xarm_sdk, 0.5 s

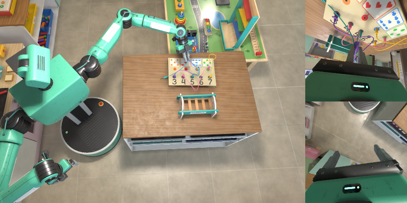R 457 -203 386, 0 0 -100, 0 100 0, 110. L 368 815 191, 61 -17 -77, 24 97 -2, 12. Base. Camera 770 72 1491, -24 25 -94, 69 72 1
right.set_servo_cartesian([457.4, -202.9, 385.9, -180.0, -0.1, -180.0])
right.set_gripper_position(850)
left.set_servo_cartesian([368.0, 814.8, 190.6, -178.2, 39.2, 167.3])
left.set_gripper_position(96)
base.move(0.0, 0.0, 0.0)

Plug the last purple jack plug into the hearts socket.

right.set_servo_cartesian([457.9, -202.9, 385.6, -180.0, -0.1, -180.0])
left.set_servo_cartesian([368.2, 832.8, 106.5, -179.4, 44.9, 156.7])
left.set_gripper_position(4)
